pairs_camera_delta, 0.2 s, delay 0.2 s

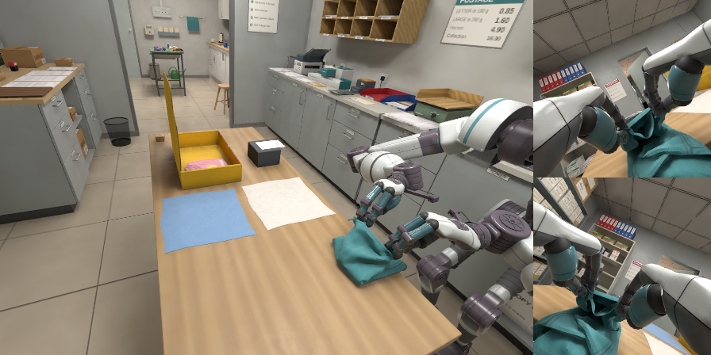R 283 122 697, -62 78 -11, -49 -49 -72, 0, tips 16 61 147, 29 58 151, 7 72 156. L 320 174 618, -79 55 25, 59 60 54, 0, tips 22 -52 151, 29 -69 154, 6 -64 151. Base. Camera 525, 7 -85 -52

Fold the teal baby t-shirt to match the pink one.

R: position x=+10 y=+13 z=+14 rotation rx=-1.7 ry=-1.6 rz=+2.4 thumb thumb_x=+10 thumb_y=+21 thumb_z=-11 index index_x=+0 index_y=-14 index_z=-7 middle middle_x=+0 middle_y=-16 middle_z=-8 | L: position x=+9 y=+13 z=+13 rotation rx=-0.7 ry=-1.8 rz=+2.9 thumb thumb_x=+2 thumb_y=-17 thumb_z=-7 index index_x=+0 index_y=+16 index_z=-6 middle middle_x=+0 middle_y=+1 middle_z=-1 | base forward=+0 left=+0 turn_left=+0.0
